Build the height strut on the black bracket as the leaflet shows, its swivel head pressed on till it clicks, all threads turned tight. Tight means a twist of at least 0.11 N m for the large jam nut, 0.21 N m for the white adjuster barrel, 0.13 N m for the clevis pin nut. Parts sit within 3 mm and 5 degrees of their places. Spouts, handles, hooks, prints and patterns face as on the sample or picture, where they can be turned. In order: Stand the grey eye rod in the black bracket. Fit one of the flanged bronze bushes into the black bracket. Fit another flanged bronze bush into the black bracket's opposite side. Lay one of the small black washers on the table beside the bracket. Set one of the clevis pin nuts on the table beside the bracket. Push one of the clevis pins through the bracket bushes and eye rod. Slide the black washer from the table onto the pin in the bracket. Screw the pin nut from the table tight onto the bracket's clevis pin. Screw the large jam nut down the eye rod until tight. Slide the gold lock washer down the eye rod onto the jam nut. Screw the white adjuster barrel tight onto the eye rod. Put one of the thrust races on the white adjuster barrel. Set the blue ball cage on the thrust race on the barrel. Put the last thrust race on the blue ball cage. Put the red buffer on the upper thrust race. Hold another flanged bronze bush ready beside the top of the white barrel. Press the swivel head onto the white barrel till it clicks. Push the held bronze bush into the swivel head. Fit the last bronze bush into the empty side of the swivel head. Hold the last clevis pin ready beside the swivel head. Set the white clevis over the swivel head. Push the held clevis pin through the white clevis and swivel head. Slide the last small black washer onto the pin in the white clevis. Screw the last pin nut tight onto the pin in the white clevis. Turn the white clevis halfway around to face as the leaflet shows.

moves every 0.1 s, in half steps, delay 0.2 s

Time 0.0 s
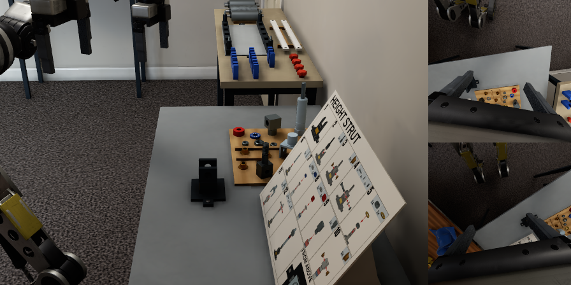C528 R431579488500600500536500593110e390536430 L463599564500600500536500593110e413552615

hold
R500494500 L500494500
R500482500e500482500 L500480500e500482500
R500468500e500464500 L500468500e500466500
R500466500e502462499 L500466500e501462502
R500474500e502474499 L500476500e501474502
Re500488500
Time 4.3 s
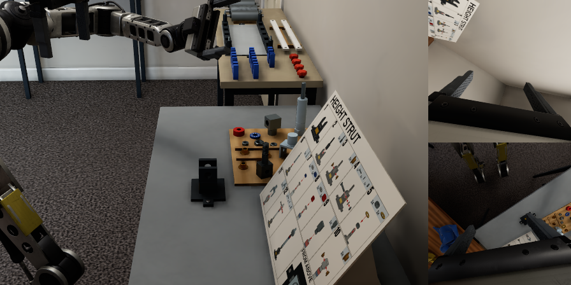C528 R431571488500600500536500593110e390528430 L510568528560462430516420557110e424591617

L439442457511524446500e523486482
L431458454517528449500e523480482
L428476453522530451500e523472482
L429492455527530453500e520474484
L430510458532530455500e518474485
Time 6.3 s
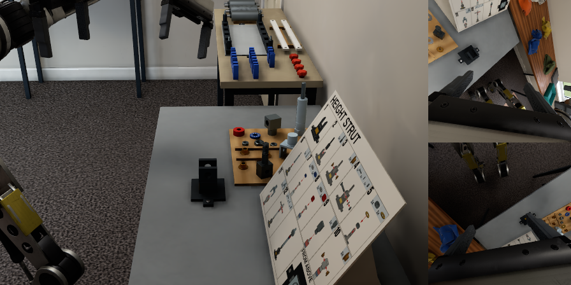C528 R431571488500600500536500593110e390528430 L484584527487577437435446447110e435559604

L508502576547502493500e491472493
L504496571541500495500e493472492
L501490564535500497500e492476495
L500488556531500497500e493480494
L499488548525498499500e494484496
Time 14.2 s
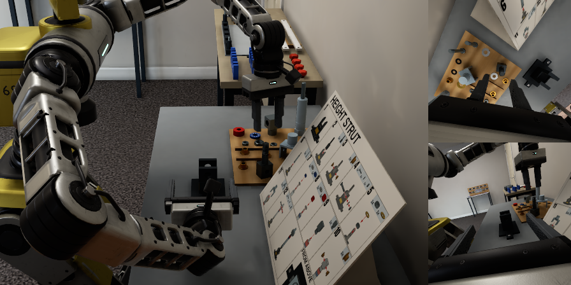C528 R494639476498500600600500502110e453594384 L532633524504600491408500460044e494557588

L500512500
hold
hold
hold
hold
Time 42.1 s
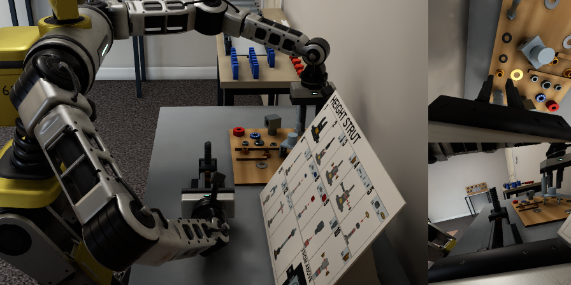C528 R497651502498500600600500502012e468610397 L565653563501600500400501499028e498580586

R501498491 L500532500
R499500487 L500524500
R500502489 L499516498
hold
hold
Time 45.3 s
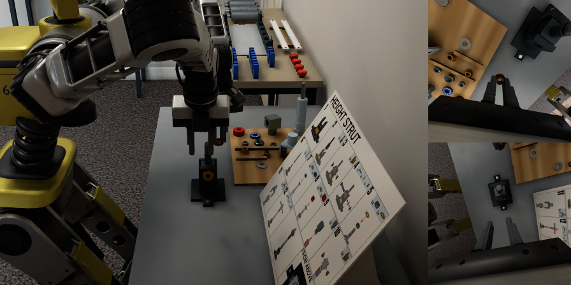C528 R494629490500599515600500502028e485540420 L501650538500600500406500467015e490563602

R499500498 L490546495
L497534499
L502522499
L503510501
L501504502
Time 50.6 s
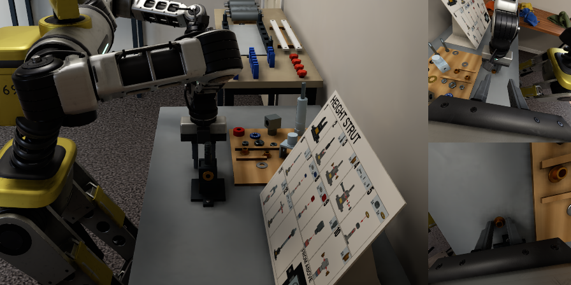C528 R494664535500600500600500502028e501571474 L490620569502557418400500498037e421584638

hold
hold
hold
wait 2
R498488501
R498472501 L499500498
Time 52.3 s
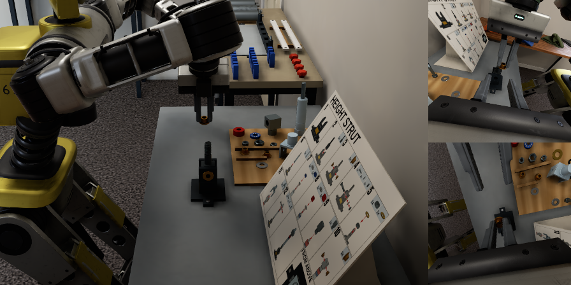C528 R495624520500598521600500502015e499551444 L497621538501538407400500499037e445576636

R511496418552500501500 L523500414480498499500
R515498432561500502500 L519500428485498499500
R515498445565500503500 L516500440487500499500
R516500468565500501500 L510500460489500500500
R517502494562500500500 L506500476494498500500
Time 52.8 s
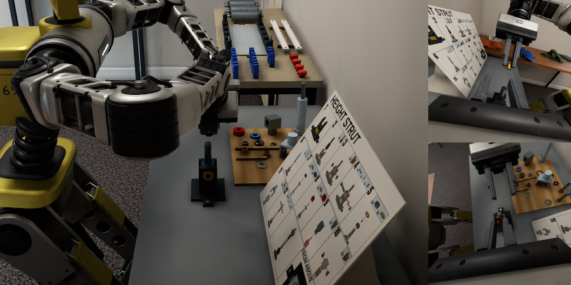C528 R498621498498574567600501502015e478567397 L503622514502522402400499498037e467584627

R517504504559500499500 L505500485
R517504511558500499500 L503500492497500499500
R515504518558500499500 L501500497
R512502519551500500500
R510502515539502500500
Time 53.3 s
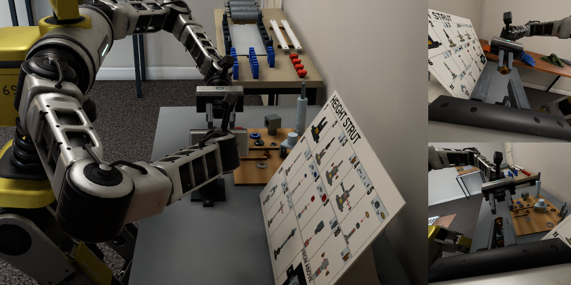C528 R503622497498525597600500502015e463590387 L505622508502517401400500498037e472589623

R506500515523502500500
R501500519511500500500
R499500515
hold
R498500501
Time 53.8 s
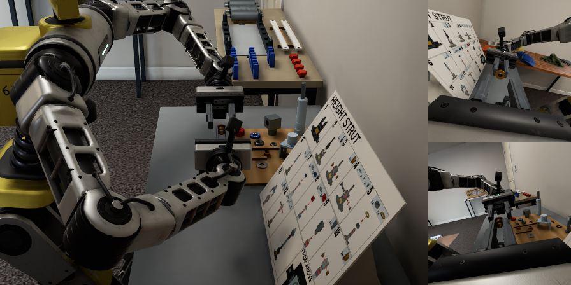C528 R505622502499500600600500501015e463605391 L505622508502517401400500498037e472589623

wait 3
L501500497
L500500494
L500500489
L501500485
L502500484
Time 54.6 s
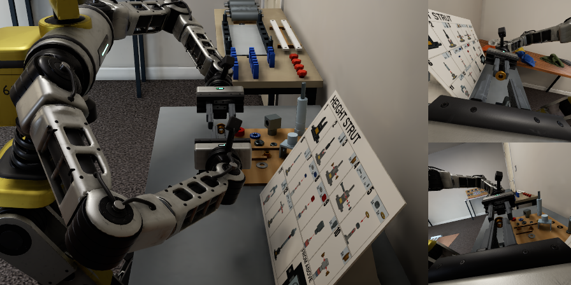C528 R505622503499500600600500501015e463605391 L505622508502517401400500498037e472590622

L501500485
L499500487
L500500494502500499500
L501500497
L499500498
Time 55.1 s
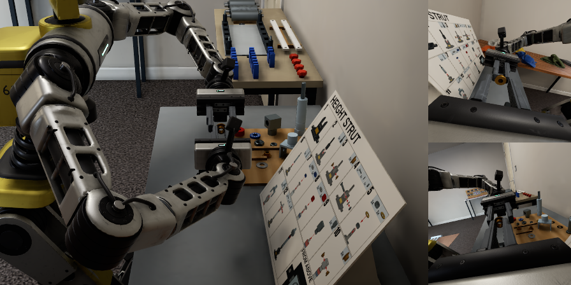C528 R505622502499500600600500501015e463605391 L505622504502517401400500498037e475591620

hold
L500500500500500500463
hold
hold
hold
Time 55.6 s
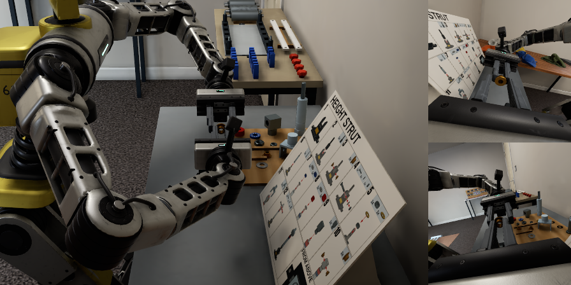C528 R505622502499500600600500501015e463605391 L505622503502518402400500498024e475590620

hold
hold
R498500501500498500513
hold
hold
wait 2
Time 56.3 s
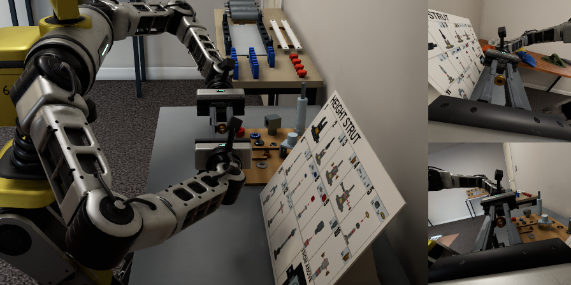C528 R504622503498500600600500502028e463605392 L505622503502518402400500498024e475590620

hold
R500500494 L498500511
R499500487497500499500 L497500525
R499502481487502499500 L487500544
R497502471474500499500e494446479 L477502556
R495502453457498499500 L473510553
R493504436442498501500 L475526542
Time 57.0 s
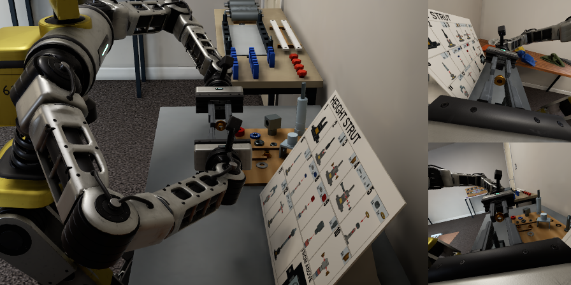C528 R504622500499505600600500501028e462602390 L504622509502518402400500498024e471589623

R492504424432500501500 L481554529
R492502413425500499500 L487580522
R493502404418500499500 L491594516
R493502398416500500500 L493594509e503546486
R494498395416500498500 L497574503e507536484
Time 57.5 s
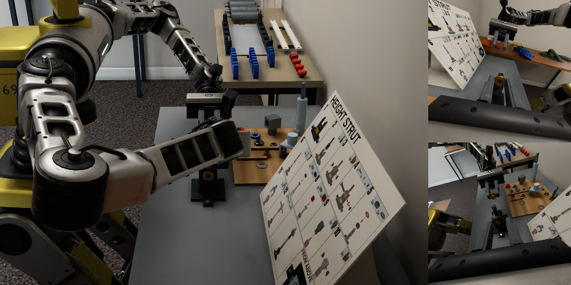C528 R502623482498557582600500502028e456582383 L498634519502518402400500498024e461594629

R495494397418500499500 L498552501e506526487
R494492412429500499500 L498528494
R496492429442500501500 L500510489
R496494450458500501500 L501502491
R497498469475498501500
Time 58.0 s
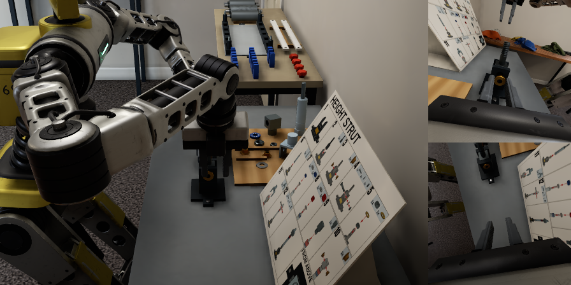C528 R501622457500596528600499501028e458573384 L497651521502518402400500498024e462603625

R497498486487498501500
R499500496
hold
hold
hold
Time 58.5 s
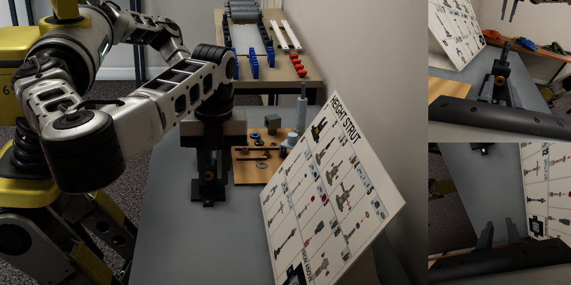C528 R500621446501600500600499501028e462572386 L497652519502518402400500498024e463603625

L500498494
L502498489
L502498489
hold
L501500497
L503500497
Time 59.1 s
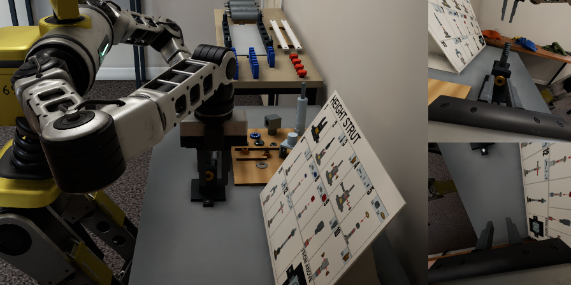C528 R500621447500600500600500502028e462572386 L497651517502518402400500498024e464604624

L501502497
L499504498
L497502499
L495498498
L497496499
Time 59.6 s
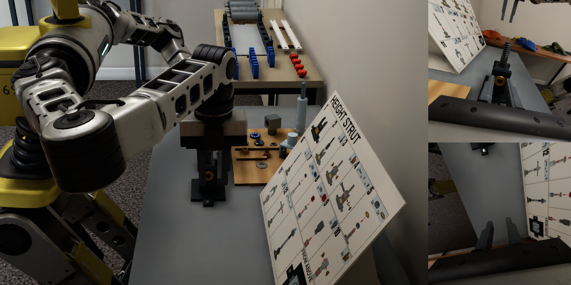C528 R500621447500600500600500502028e462572386 L497651517502518402400500498024e464604624

L499494498
L504498499
L503500497
L501502497
L499502496
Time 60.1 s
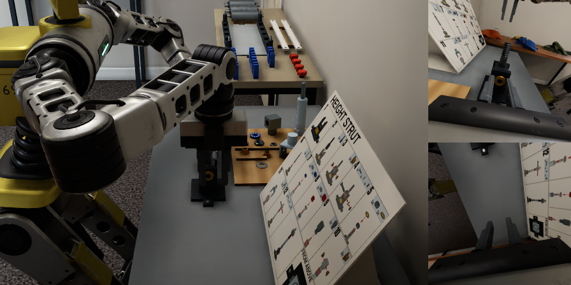C528 R500621447500600500600500502028e462572386 L497651517502518402400500498024e464604624

L500502496
L500500496
hold
hold
L500500489
L501500485
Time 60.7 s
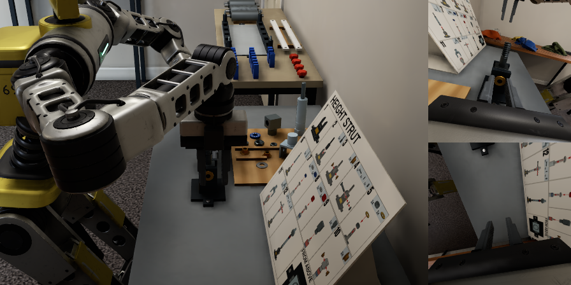C528 R500621447500600500600500502028e462572386 L497651517502518402400500498024e464604624

L502498482
L501498480500500500500
L501498480
hold
hold
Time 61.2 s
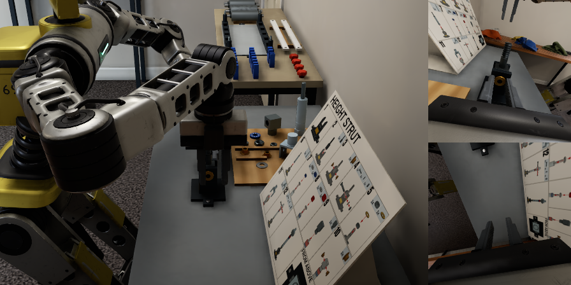C528 R500621447500600500600500502028e462572386 L497651516502518402400500498024e465604623

hold
L500498494
L499498498500500500510
L500498500500500500507
hold
hold
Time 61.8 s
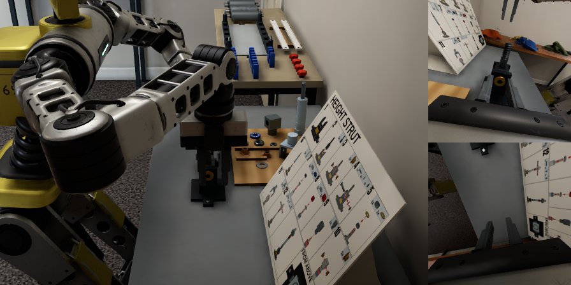C528 R500621447500600500600500502028e462572386 L497651515502519402400500498028e465604623

hold
hold
L500508511511500500500
L502514521520500501500
L502510516
L498504507504500500500
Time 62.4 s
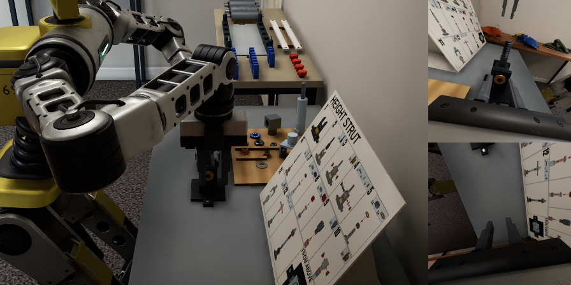C528 R500621447500600500600500502028e462572386 L497652517502524403400500498030e465603624

hold
hold
hold
L500500500500500500482
hold
hold
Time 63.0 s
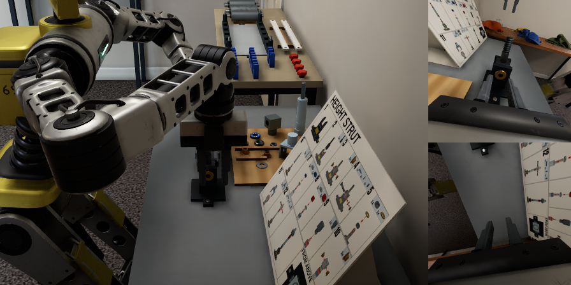C528 R500621447500600500600500502028e462572386 L497653519502528404400500498030e465600625

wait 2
L501500497
L500500496
L500500494
L501500491
L500500489
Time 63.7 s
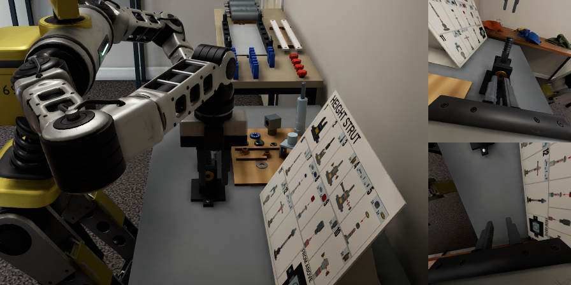C528 R500621447500600500600500502028e462572386 L497653518502528404400500498012e465600624

L500500489
L501500485
L500500483
L500500483
L499500481
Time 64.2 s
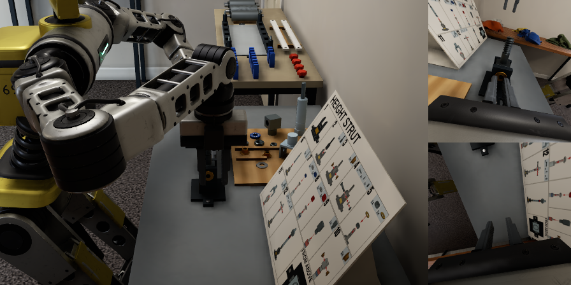C528 R500621447500600500600500502028e462572386 L497653517502528404400500498013e466601624

L500500477
L499500475
hold
hold
L499500485
L499498498
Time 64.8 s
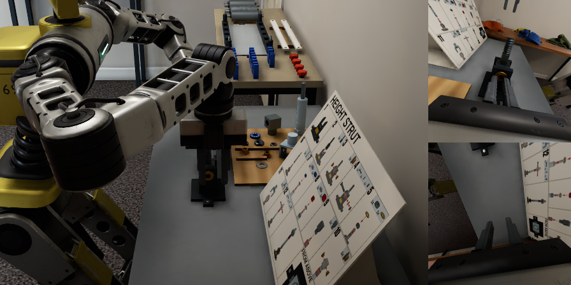C528 R500621447500600500600500502028e462572386 L497653516502527404400500498013e466601623

L501496515502500499500e498484507
L507490529504500500522
L520476535511500500500
L536458533520500501500
L556446530530500501500e523412500
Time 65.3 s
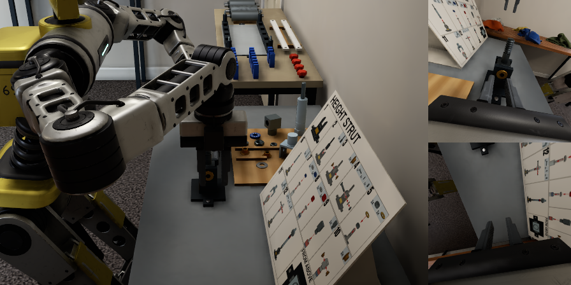C528 R500621446500600500600500502028e462572386 L498652519502529404400500498024e466598625

L574444531540500499500e534402487
L590460538549500500500e547392465
L606478547556500502500e555402447
Re498494501 L614492550561500502500e558430435
R500498500 L614500552563500502500e559454426
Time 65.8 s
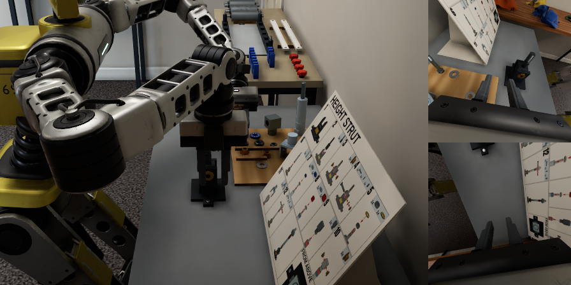C528 R500621447500600500600500502028e462571386 L514640529502557418400500498034e473574623

L615506554562500500500e562474416
L615508554562500500500e561484403
L609506550560500500500e560500393
L600508547556500500500e551522394
L578518536543500501500e541540407
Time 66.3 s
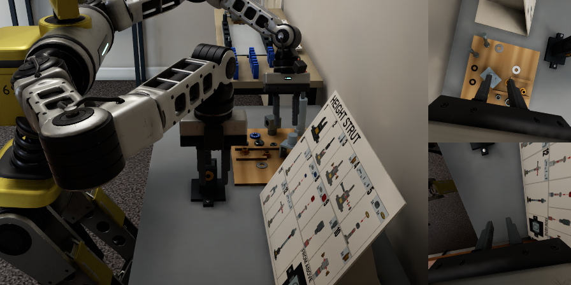C528 R500621447500600500600500502028e462571386 L549640546500595469400500498034e490562601

L554532524530500501500e528552427
L528550513517500500500
L508564503
L500554500
L499534498500500500500
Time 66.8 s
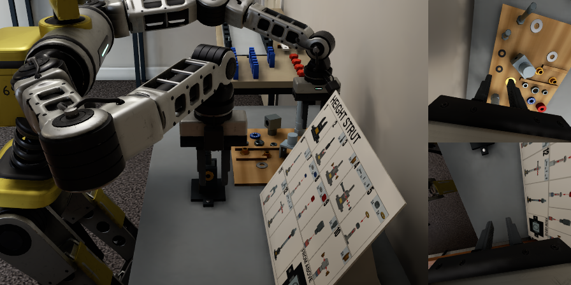C528 R500621447500600500600500502028e462571386 L565647554500600500400500498034e500572579

L499516498
hold
hold
L500500500
hold
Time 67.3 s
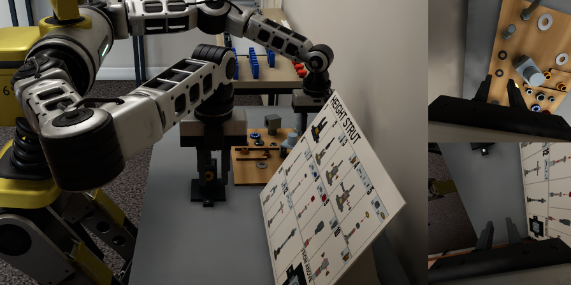C528 R500621447500600500600500502028e462571386 L565654554500600500400500498034e500577577

hold
L500508500500500500493
L502516499
L502528499
L500534500
L499534498
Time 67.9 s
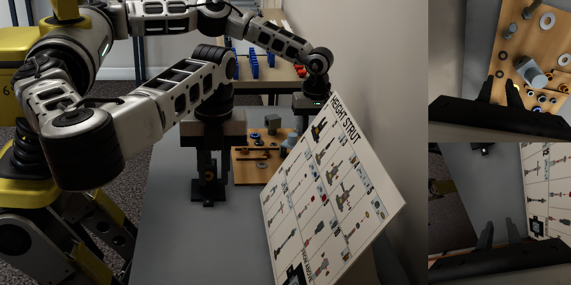C528 R500621447500600500600500502028e462571386 L565656554500600500400500498027e501578577

L502528499
L500520500
L501512502
L500506500
hold
